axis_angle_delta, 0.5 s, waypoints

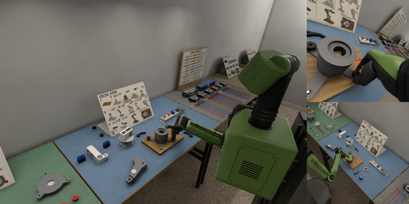R 424 -395 42, 0 0 -100, 44 -90 0, 11, tips 14 28 125, 16 63 126, 7 45 69, -10 43 61. Base. Camera 156 584 826, 36 -81 -46, -90 -43 6

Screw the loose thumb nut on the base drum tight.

position: 0.0 0.0 0.0; gripper: 1.6; thumb: -0.6 -0.2 -0.1; index: 0.6 0.4 -0.1; middle: 0.0 0.0 -0.1; ring: 0.0 0.0 -0.1
